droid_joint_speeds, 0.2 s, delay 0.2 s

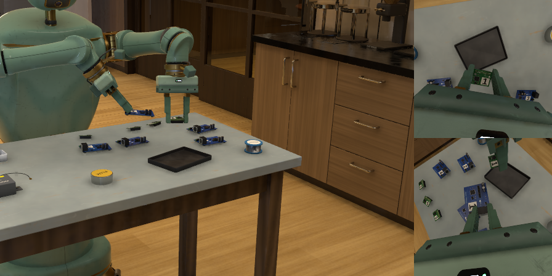R joints 114 24 -84 94 -107 69 -14, 600 37 133, 27 57 -78, 92 -39 2, 20. L joints 120 16 -93 53 129 -102 47, 715 132 113, 19 -10 -98, -38 -93 3, 39. Torso joints 162. Camera 2088 -771 594, -77 56 -31, 58 81 3

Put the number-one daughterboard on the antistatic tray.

[0.00, 0.00, 0.00, 0.00, 0.00, 0.00, 0.00, 0.92, -0.24, -0.10, 0.02, -0.27, -0.21, 0.23, -0.27, 0.75, 0.000]
